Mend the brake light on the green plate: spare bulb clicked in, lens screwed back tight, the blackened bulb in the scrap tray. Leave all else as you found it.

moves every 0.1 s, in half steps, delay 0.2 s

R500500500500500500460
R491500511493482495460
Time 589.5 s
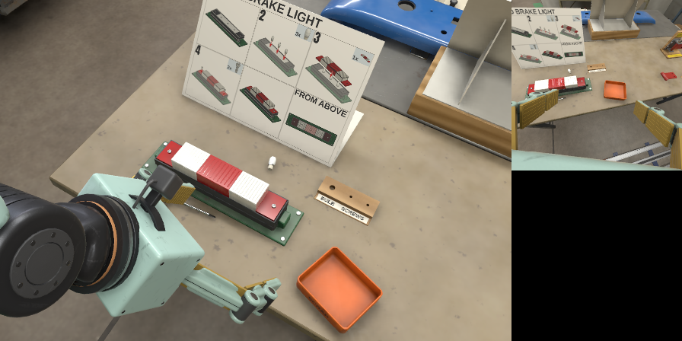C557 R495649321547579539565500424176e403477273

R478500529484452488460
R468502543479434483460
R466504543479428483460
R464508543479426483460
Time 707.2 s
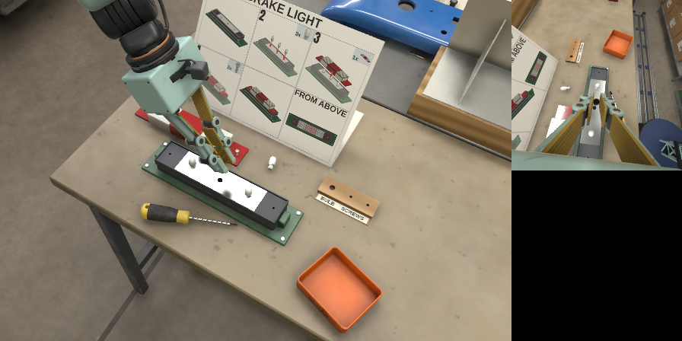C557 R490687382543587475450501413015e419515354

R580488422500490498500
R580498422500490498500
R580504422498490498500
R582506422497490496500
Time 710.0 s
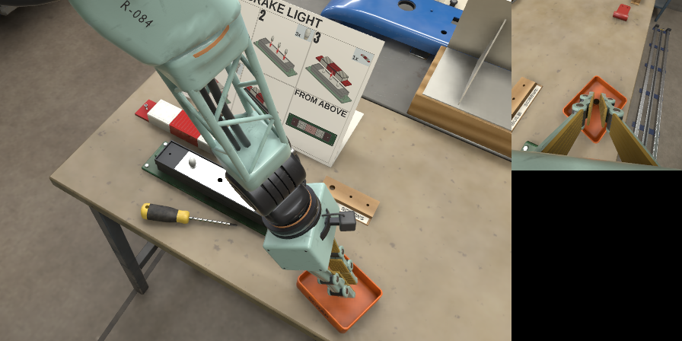C557 R548709327548587486472500404015e467527318

hold
hold
hold
hold
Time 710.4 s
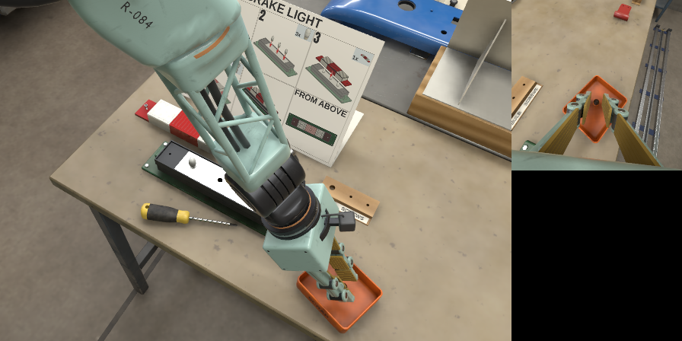C557 R548709327548587486473500404030e467527318

hold
R500468500
R499440504502504500503
R489428524506512499500
R482444549512524498500
R472460576516538500500
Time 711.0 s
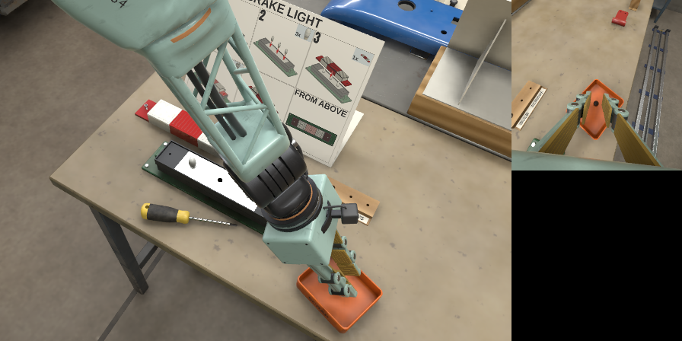C557 R548701328548587487471501404030e464522316

R464470594520546499500
R462484602525550503500
R461492600527552504500
R463496600527552508500
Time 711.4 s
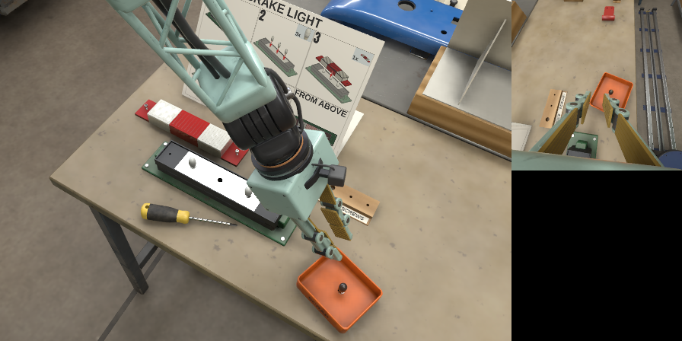C557 R541693344545588485446513417033e454517322

R464502602528552510500
R463504600530552512500
R462506602532552514500
R462510602533554518500
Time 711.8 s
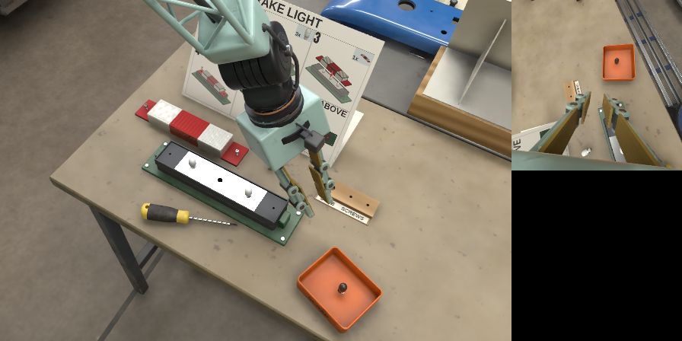C557 R533692365535593487418523448033e449518332

R462514602533554522500
R464520602534554524500
R466524593532550526500
R469530583530546524500
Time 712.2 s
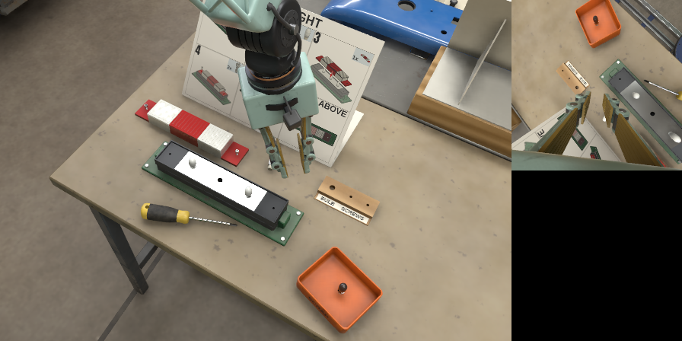C557 R525694387520598496402519490033e448522338

R477530566523534521500
R484522545518522516500
R493514523514512510500
R499506506
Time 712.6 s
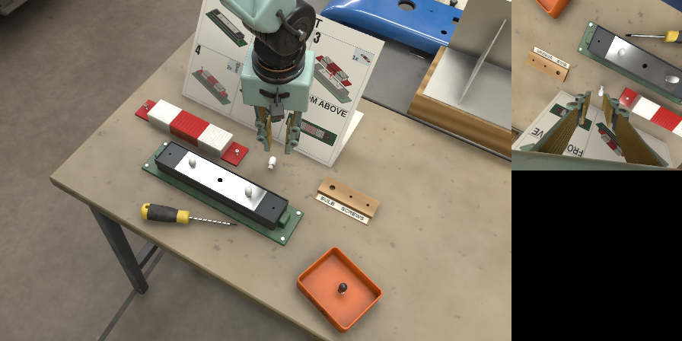C557 R519699403506600508403504522033e452529343

R500500500
R500500498
hold
hold
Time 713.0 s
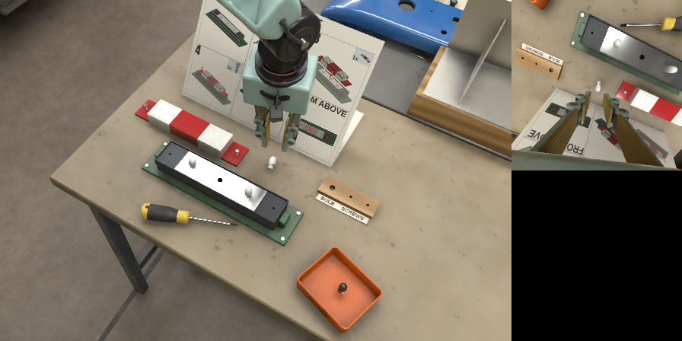C557 R518700405503599512403500526033e454530343

hold
R497520490500502500500
R494540485
R496550488
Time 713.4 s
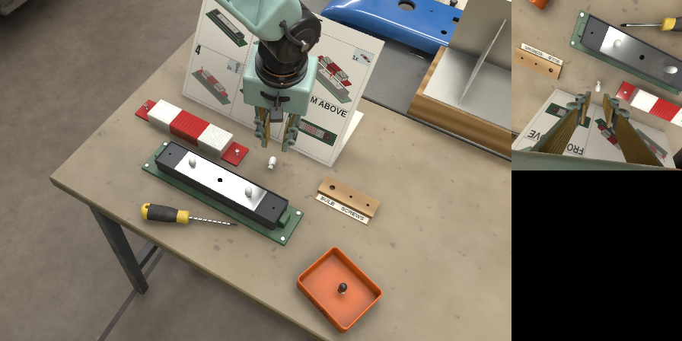C557 R518701405503599512403500526033e454530343

R497544494
R500540498
R500534498
R500522500
